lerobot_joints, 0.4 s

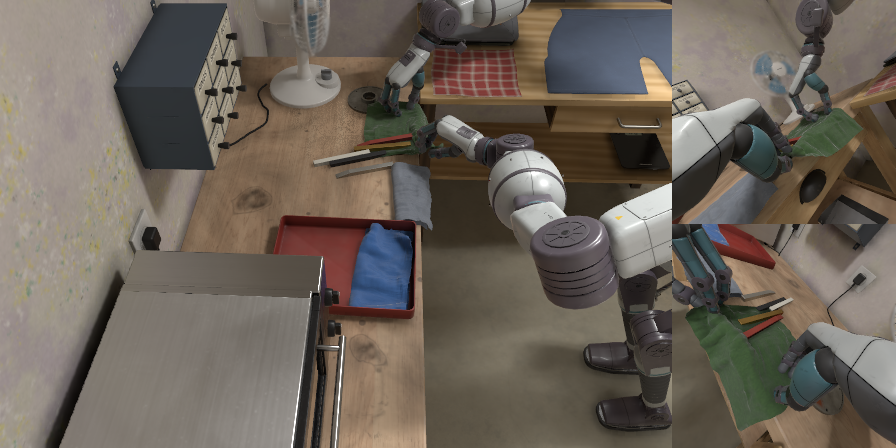R joints 87 64 -70 94 81 -47 -8, 767 -365 840, -1 -1 -100, 82 57 -1, 24, tips 21 36 153, 30 80 154, 6 81 154. L joints 101 25 -108 110 -16 -55 101, 696 -180 850, 50 -34 -80, -66 45 -61, 4, tips 21 -45 152, 30 -69 156, 6 -70 154. Torso joints 436. Base. Camera 791 1004 1855, 9 -67 -74, -100 -9 -4
{"right_j1.pos": 86.6, "right_j2.pos": 64.0, "right_j3.pos": -70.1, "right_j4.pos": 94.2, "right_j5.pos": 81.1, "right_j6.pos": -46.7, "right_j7.pos": -8.2, "right_grip.pos": 20, "right_thumb_x.pos": 21.3, "right_thumb_y.pos": 35.9, "right_thumb_z.pos": 153.1, "right_index_x.pos": 29.9, "right_index_y.pos": 80.2, "right_index_z.pos": 154.2, "right_middle_x.pos": 5.7, "right_middle_y.pos": 80.5, "right_middle_z.pos": 154.2, "left_j1.pos": 101.2, "left_j2.pos": 24.9, "left_j3.pos": -108.4, "left_j4.pos": 110.4, "left_j5.pos": -16.4, "left_j6.pos": -54.7, "left_j7.pos": 100.7, "left_grip.pos": 3, "left_thumb_x.pos": 21.2, "left_thumb_y.pos": -45.0, "left_thumb_z.pos": 152.4, "left_index_x.pos": 29.7, "left_index_y.pos": -68.6, "left_index_z.pos": 155.8, "left_middle_x.pos": 5.9, "left_middle_y.pos": -70.2, "left_middle_z.pos": 153.9, "t1.pos": 436.4, "forward.pos": 0.0, "left.pos": 0.0, "turn_left.pos": 0.0}

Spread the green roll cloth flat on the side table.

{"right_j1.pos": 86.6, "right_j2.pos": 64.0, "right_j3.pos": -70.1, "right_j4.pos": 94.1, "right_j5.pos": 81.1, "right_j6.pos": -46.6, "right_j7.pos": -8.3, "right_grip.pos": 21, "right_thumb_x.pos": 21.6, "right_thumb_y.pos": 35.8, "right_thumb_z.pos": 153.4, "right_index_x.pos": 29.3, "right_index_y.pos": 79.5, "right_index_z.pos": 154.6, "right_middle_x.pos": 5.7, "right_middle_y.pos": 80.8, "right_middle_z.pos": 154.1, "left_j1.pos": 101.5, "left_j2.pos": 24.7, "left_j3.pos": -108.1, "left_j4.pos": 110.0, "left_j5.pos": -15.8, "left_j6.pos": -54.4, "left_j7.pos": 100.4, "left_grip.pos": 19, "left_thumb_x.pos": 21.5, "left_thumb_y.pos": -36.0, "left_thumb_z.pos": 153.4, "left_index_x.pos": 29.6, "left_index_y.pos": -79.3, "left_index_z.pos": 154.7, "left_middle_x.pos": 5.8, "left_middle_y.pos": -79.1, "left_middle_z.pos": 154.9, "t1.pos": 436.3, "forward.pos": 0.2, "left.pos": -0.2, "turn_left.pos": 0.0}
